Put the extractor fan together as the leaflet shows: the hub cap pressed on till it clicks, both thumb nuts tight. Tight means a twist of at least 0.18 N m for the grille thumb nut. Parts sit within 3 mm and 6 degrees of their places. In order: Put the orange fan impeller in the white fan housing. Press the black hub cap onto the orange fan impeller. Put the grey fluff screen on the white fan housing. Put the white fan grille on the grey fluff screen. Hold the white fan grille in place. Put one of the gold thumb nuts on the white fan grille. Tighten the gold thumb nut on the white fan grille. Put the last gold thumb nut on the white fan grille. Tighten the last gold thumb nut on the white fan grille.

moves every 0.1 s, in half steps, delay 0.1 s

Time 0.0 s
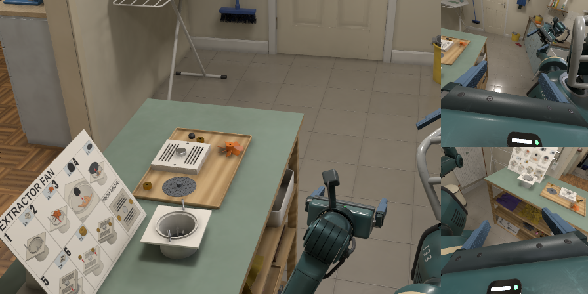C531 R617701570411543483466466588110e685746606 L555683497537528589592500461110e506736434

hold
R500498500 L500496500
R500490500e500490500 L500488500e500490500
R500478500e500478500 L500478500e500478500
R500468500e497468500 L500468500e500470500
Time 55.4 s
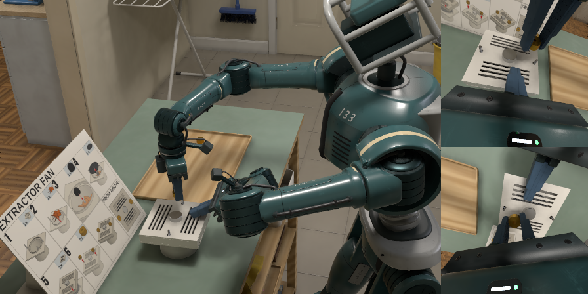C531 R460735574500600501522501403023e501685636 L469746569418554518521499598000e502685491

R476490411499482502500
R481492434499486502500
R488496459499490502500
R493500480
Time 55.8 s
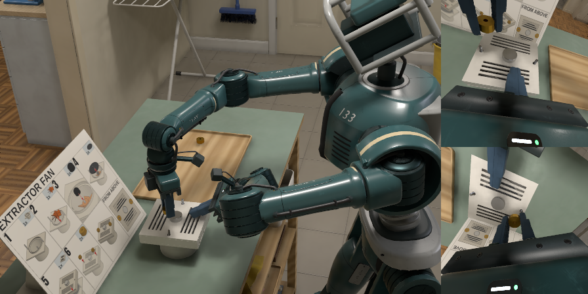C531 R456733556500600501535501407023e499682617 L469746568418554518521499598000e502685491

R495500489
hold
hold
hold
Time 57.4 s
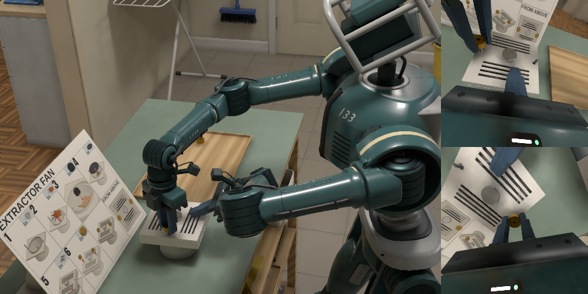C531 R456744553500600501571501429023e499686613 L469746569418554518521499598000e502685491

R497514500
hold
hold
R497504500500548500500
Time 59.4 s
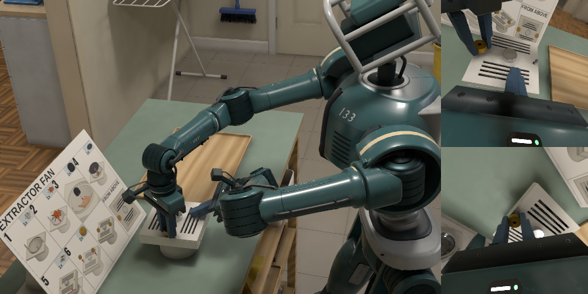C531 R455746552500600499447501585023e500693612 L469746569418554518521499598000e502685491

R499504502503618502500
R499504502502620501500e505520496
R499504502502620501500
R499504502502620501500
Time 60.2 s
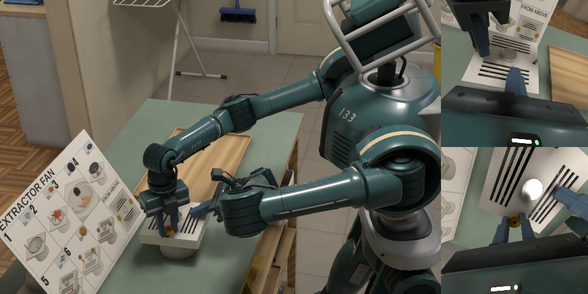C531 R456746553500600500594500535023e502698611 L469746569418554518521499598000e502685491

R498504499500614500500
R498504499502570501500
hold
hold
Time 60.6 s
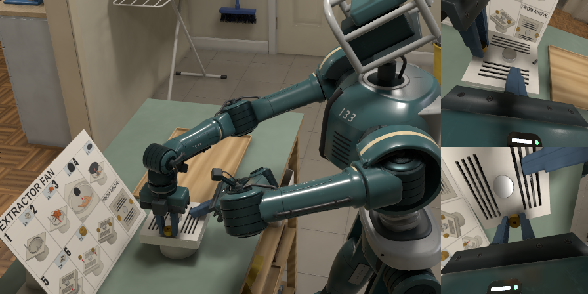C531 R456746553500600500596500471023e503701610 L469746569418554518521499598000e502685491

R498504499500500500500
hold
R498504499500498500513
hold
hold
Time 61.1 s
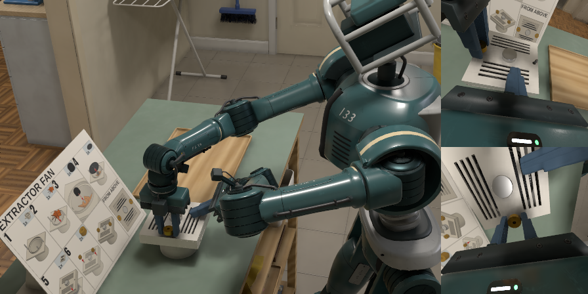C531 R456746553500600500596500471033e503701610 L469746569418554518521499598000e502685491

R497502500500500500500
R497502500500492500500
R497502500500452500500
R496500499498408499500
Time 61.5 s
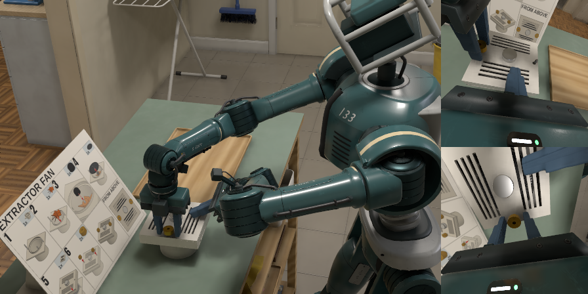C531 R456746553500600500597500478036e503701610 L469746569418554518521499598000e502685491

R496500499500386497500
R497500500501380498500
R498502499501380498500
R497502500498380499500
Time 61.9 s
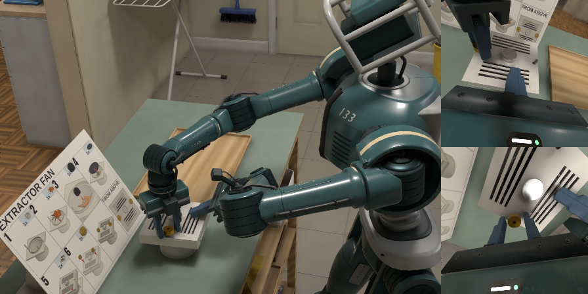C531 R456746553500600501582500557036e502698611 L469746569418554518521499598000e502685491

R497500500498382499500
R497502500500382497500
R497502500500382497500e498496499
R497502500500382497500
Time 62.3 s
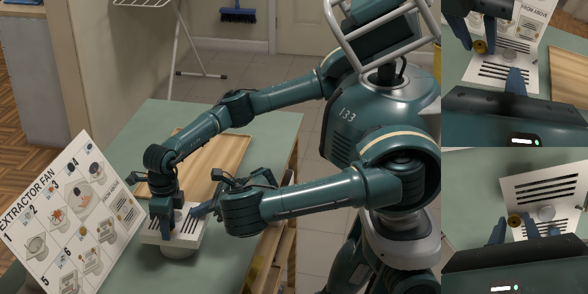C531 R456746553500600500508500600036e501695612 L469746569418554518521499598000e502685491

R497502500498382499500
R497500500498380499500
R499502502501382498500
R497502500500382500500
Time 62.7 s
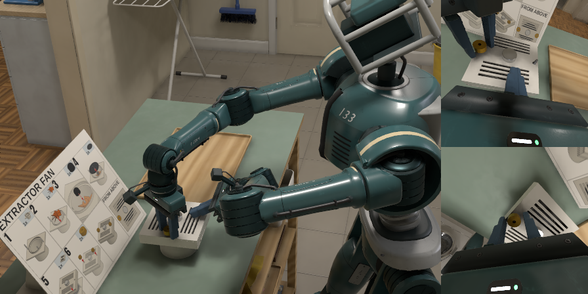C531 R456746553500600500428500569036e500693613 L469746569418554518521499598000e502685491

R498502499500380497500
R497502500500382497500
R498502499500380497500
R497502500500384497500
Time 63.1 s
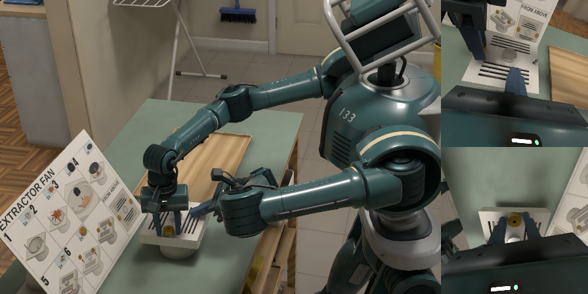C531 R456746553500600500401500487036e500691613 L469746569418554518521499598000e502685491

R497502500500382497500
R497502500498380499500
R497502500498382499500
R497502500500382497500
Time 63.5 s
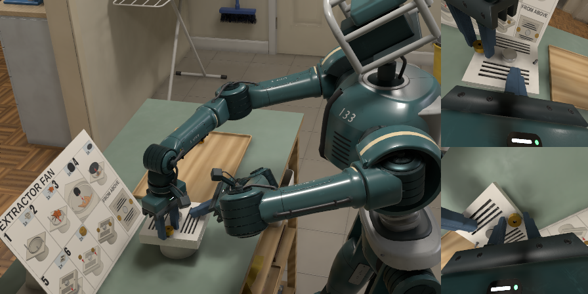C531 R456746553500600500446500416036e500689613 L469746569418554518521499598000e502685491

R497502500501380498500
R498502499501382498500e501500498
R498502499500382497500
R498502499500390497464
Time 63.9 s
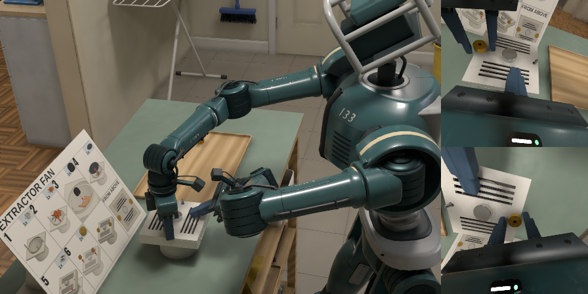C531 R456746553500600501531501405036e499688613 L469746569418554518521499598000e502685491

R497502500498430499500
R499502502500474500500
hold
R499502502501510498500
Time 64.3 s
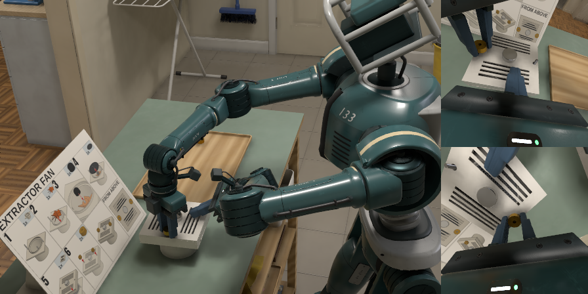C531 R456746552499600500568500427025e499688613 L469746569418554518521499598000e503685491

R499502502500550500500
R499502502502594501500
R497504500502614501500
R497504500502620501500
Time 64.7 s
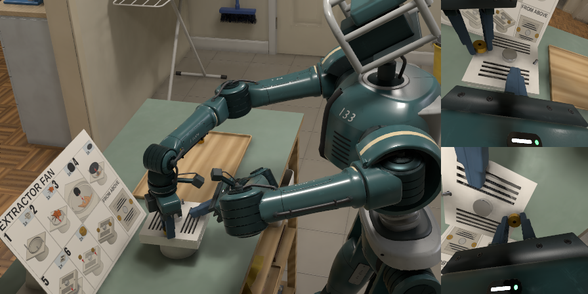C531 R456746552500600500527500404025e499688613 L469746569418554518521499598000e502685491

R499502502502620501500
R499502502502618501500
R499504502502620501500
R497502500502620501500e504512501
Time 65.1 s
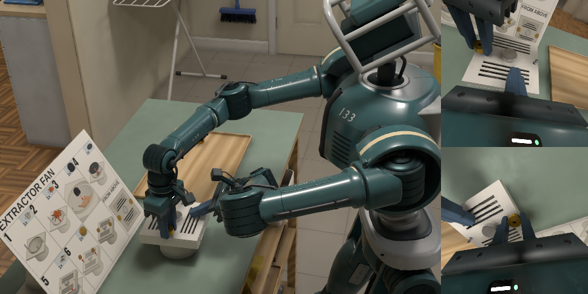C531 R456746552500600500442500419025e500689613 L469746569418554518521499598000e502685491

R497502500502618501500
R497502500502620501500
R499502502500620503500
R499502502500620503500
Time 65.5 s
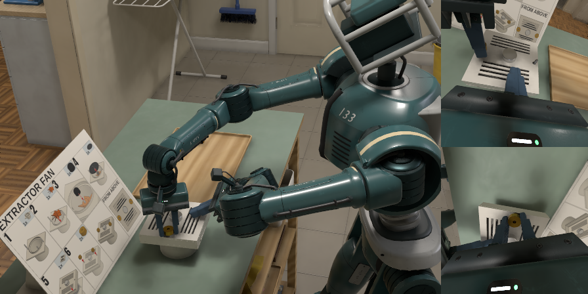C531 R456746552500600500400500494025e500691612 L469746569418554518521499598000e502685491

R497504500500618500500
R497504500500620500500
R497502500500620503500
R497502500500620503500
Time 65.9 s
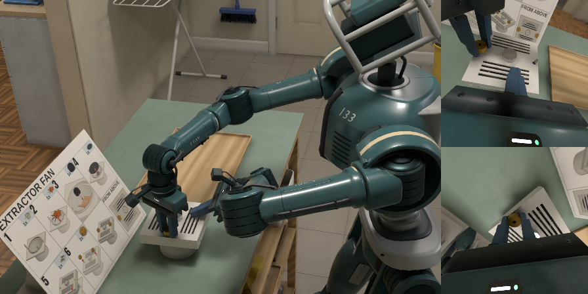C531 R456746552500600500433500574024e500693612 L469746569418554518521499598000e502685491

R497502500502620501500e505516496
R497502500502618501500
R497502500502618501500
R497502500502618501500
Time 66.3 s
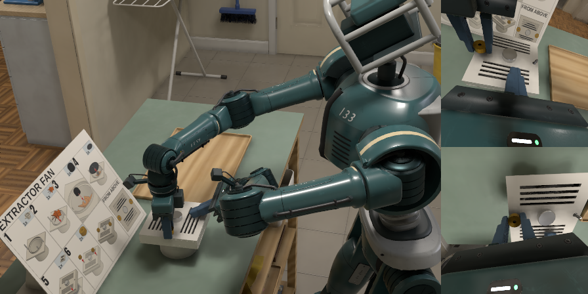C531 R456746553500600500516500599024e501695612 L469746569418554518521499598000e502685491

R497502500502618501500
R497502500502622501500
R497502500502622501500
R497502500502620501500
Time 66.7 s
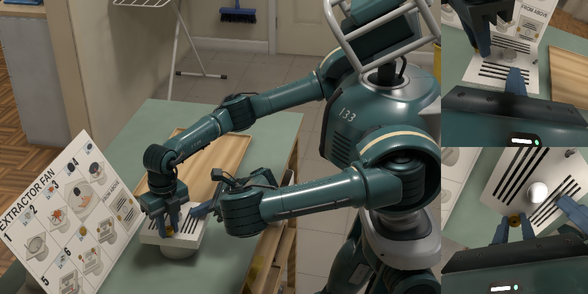C531 R456746553500600500586500550024e502698611 L469746569418554518521499598000e503685491

R497502500500620500500
R497502500500612500500
R497502500500570500500
hold
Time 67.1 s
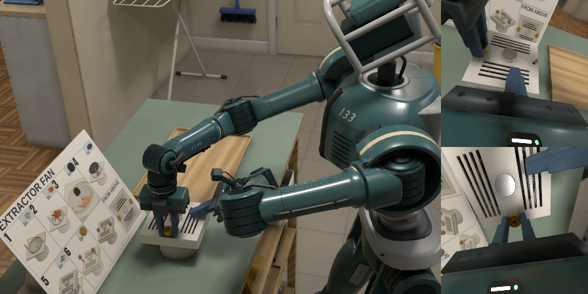C531 R456746553500600500595500470024e502700610 L469746569418554518521499598000e502685491

hold
R497502500500500500500
R497502500500500500512
hold
hold
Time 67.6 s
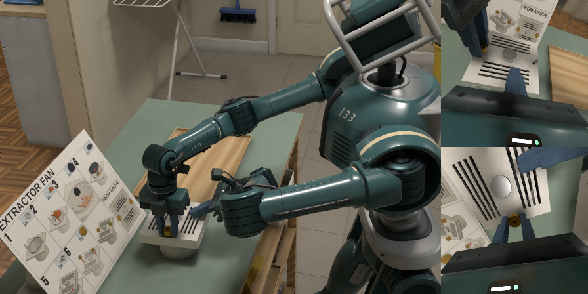C531 R456746553500600500594500466028e502700610 L469746569418554518521499598000e502685491

hold
R497502500500492500500
R497502500500452500500
R498502499500406500500
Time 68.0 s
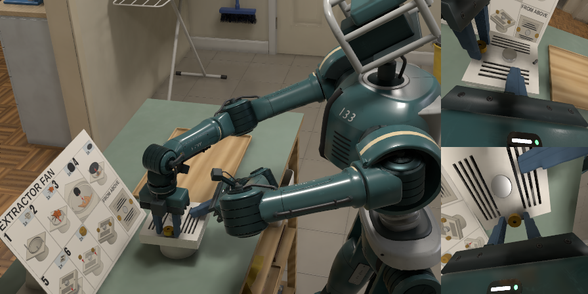C531 R456746553500600500595500468036e502700610 L469746569418554518521499598000e502685491

R498502499498386499500e498494503
R497502500500382497500
R499504502501380498500
R497502500501380498500
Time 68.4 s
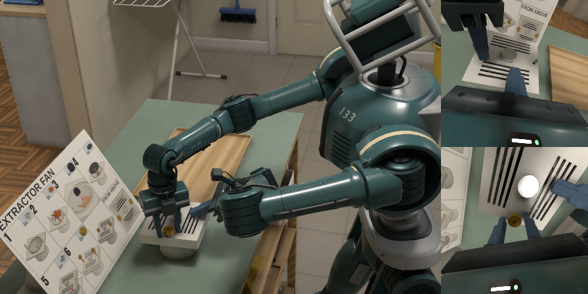C531 R456746553500600500590500544036e502698611 L469746569418554518521499598000e502685491

R497500500498380499500
R498500499498382499500
R497502500500382497500
R497502500500380497500
